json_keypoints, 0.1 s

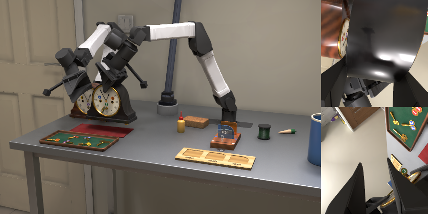R 403 -253 148, 64 66 -38, -51 1 -86, 38. L 320 -124 174, -4 -69 -73, 100 -6 0, 67. Camera 1673 613 512, -90 -35 -26, -36 93 -1
{"right": {"points": [325.7, -332.6, 194.4, 418.2, -253.4, 173.5, 388.1, -253.1, 123.4]}, "left": {"points": [325.0, -41.6, 261.5, 363.3, -126.7, 174.5, 276.5, -121.3, 174.4]}}

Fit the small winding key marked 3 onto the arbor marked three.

{"right": {"points": [327.5, -344.3, 194.0, 423.3, -269.4, 172.4, 392.8, -267.6, 122.6]}, "left": {"points": [331.6, -63.6, 257.9, 369.3, -146.1, 170.4, 292.5, -145.6, 170.5]}}
